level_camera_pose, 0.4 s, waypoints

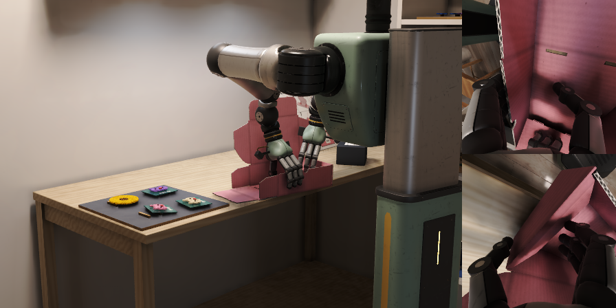R 265 509 2175, -18 98 -2, -26 -7 -96, 78, tips 0 -54 145, 23 49 146, 0 41 146, -23 42 147. L 179 532 2032, 28 94 -19, -56 32 76, 48, tips 0 33 144, 23 -33 146, 0 -33 147, -23 -33 147. Base. Camera 563, 0 21 98, 100 1 0
R566627794482598498474493404078t500500500i500500500m500500500r500500500 L545633758528594481444532576048t500500500i500500500m500500500r500500500 B500500500

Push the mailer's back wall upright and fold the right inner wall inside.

R567628792496600499457497410070m500492500r500492500 L544635758529594480443534575065t500520502m500502499r500510497
